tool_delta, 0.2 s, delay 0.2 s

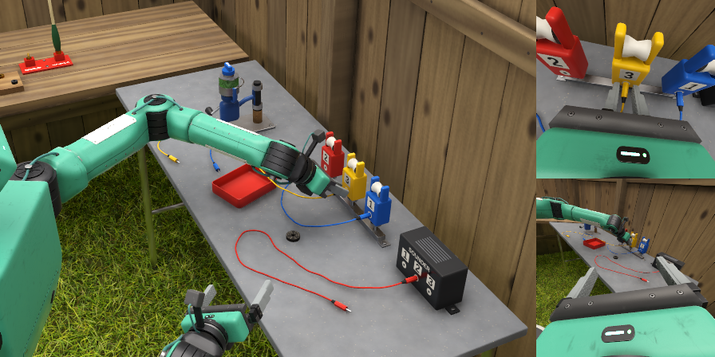R -56 943 995, 34 7 94, 88 -37 -29, 110. L 174 1077 1494, 71 63 32, 42 -2 -91, 23. Base. Camera 1153, 0 57 82, 100 0 0

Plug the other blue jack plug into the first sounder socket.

R500500500500500500500 L499500494500500500518
